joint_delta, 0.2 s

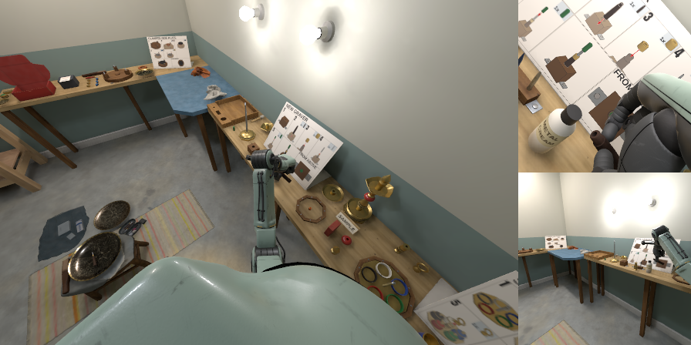R joints -44 20 110 -33 -98 29, 560 311 113, 10 -11 -99, 99 -2 10, 4, tips 22 39 128, 25 69 131, 8 54 76, -13 52 67. Torso joints 594. Base. Head 41 50. Camera 88 51 770, 48 42 -77, 66 -75 0

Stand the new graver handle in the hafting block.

R492515507526478580496t501505498i501493496m500499501r500500500
